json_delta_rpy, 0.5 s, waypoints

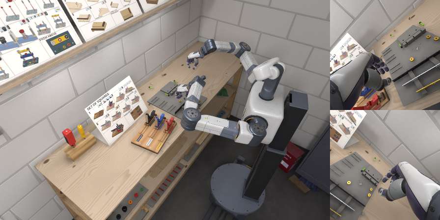R 559 -281 293, 5 -1 -100, 99 -10 5, 8, tips 15 30 124, 16 63 125, 6 44 74, -10 40 66, -21 39 59. L 554 -81 170, 6 -1 -100, -95 30 -6, 18, tips 15 -30 124, 21 -63 125, 4 -64 125, -12 -64 122, -28 -66 109. Base. Camera 216 1123 1253, 26 -67 -70, -93 -36 -1

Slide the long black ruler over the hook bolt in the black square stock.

{"right": {"position": {"x": 0.0, "y": -0.1, "z": -0.2}, "thumb": {"thumb_x": 0.0, "thumb_y": 0.1, "thumb_z": 0.0}, "index": {"index_x": -0.8, "index_y": 0.6, "index_z": -0.1}, "middle": {"middle_x": 0.0, "middle_y": 0.5, "middle_z": 0.2}, "ring": {"ring_x": -0.1, "ring_y": 0.1, "ring_z": -0.3}, "little": {"little_x": 0.3, "little_y": 0.3, "little_z": -0.8}}, "left": {"position": {"x": -1.8, "y": -127.4, "z": -100.2}, "rotation": {"roll": 0.9, "pitch": 3.5, "yaw": -6.3}, "thumb": {"thumb_x": 0.2, "thumb_y": 0.2, "thumb_z": -0.1}, "index": {"index_x": -0.6, "index_y": 0.4, "index_z": 0.0}, "middle": {"middle_x": 0.0, "middle_y": -0.2, "middle_z": 0.1}, "ring": {"ring_x": 0.0, "ring_y": 0.1, "ring_z": 0.0}, "little": {"little_x": 0.1, "little_y": 0.0, "little_z": 0.0}}}
